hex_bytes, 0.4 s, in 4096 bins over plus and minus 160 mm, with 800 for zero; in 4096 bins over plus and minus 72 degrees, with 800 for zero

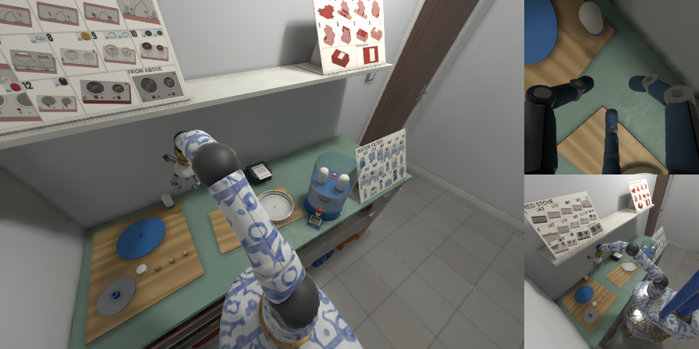R -349 585 558, -29 95 9, 70 15 69, 50, tips 0 -33 147, 28 16 146, -29 16 146. Base. Camera 1622, 0 69 73, 100 0 0

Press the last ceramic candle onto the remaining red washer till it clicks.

A974F0A8B7EC80C83AA5F800800800800800800800800800800800800
